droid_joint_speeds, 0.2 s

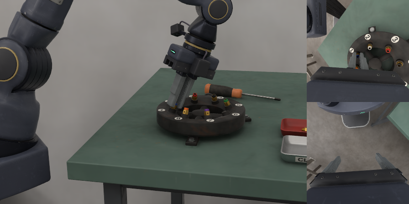R joints -31 26 21 75 -21 97 52, 377 11 295, 0 0 -100, 0 100 0, 110. L joints 45 12 -27 97 -1 75 -68, 167 519 63, -13 -36 -93, -6 93 -35, 10. Torso joints 466. Camera 1119 -15 408, -85 43 -30, 45 89 -2

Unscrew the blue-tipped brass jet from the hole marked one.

[0.00, 0.00, 0.00, 0.00, 0.00, 0.00, 0.00, 0.00, -0.20, 0.03, -0.25, 0.00, 0.06, 0.01, 1.89, 0.93, 0.000]
